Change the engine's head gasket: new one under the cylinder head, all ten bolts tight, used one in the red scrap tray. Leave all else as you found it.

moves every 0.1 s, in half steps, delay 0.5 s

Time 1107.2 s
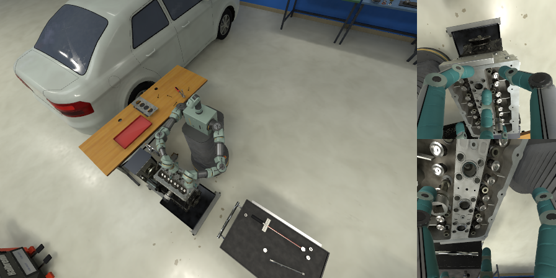C559 R394878389513599506576486564142t500411644i571541647m429541647e363826453 L426872348491598485475483405044t500530646i526485647m474485647e491843383

R437496535t500497499
R432496527t500493498
R431496515t500486496
R465498496t500481494
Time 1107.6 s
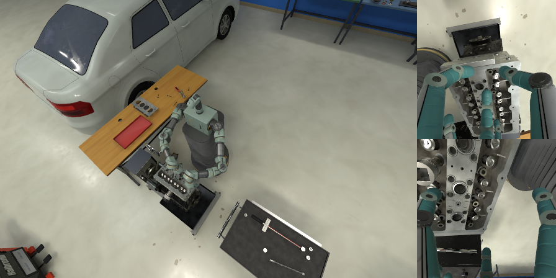C559 R402878388513599505575486564142t500421648i571541647m429541647e368826451 L427872349490598485475483405044t500530646i526485647m474485647e491843383

R518498482t500490496
R556498474t500500499
R564496473t500504501
R562498481
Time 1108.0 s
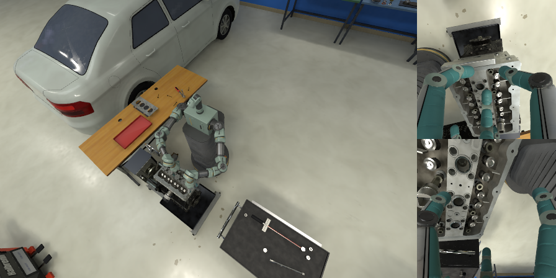C559 R394878392514599505574486565140t500429650i571541647m429541647e361826454 L427872349490598485476483405044t500530646i526485647m474485647e491843383

R560500496t500509504
R521500512t500512505
R474498525t500505502
R443496534t500500501e444498524
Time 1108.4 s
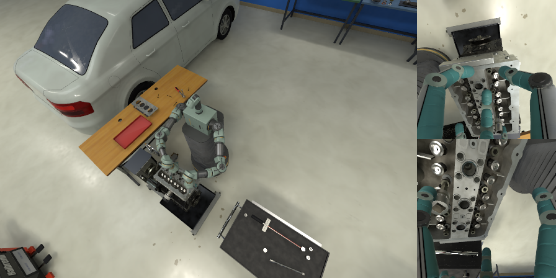C559 R394878389513599506576486564142t500412644i571541647m429541647e363826453 L426872348491598485475483405044t500530646i526485647m474485647e491843383

R439496536t500498500
R433496529t500494498
R429496515t500488495
R444496504t500484494
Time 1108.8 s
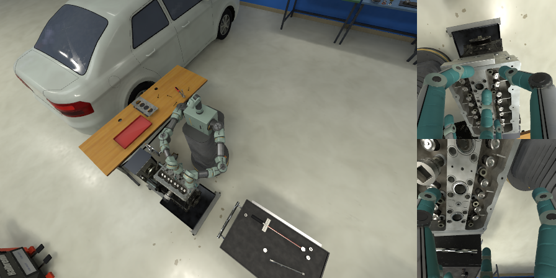C559 R403878387513599506575486564142t500420647i571541647m429541647e370826450 L427872349490598485475483405044t500530646i526485647m474485647e491843383

Rt500494497
Rt500501500
hold
Rt500502501
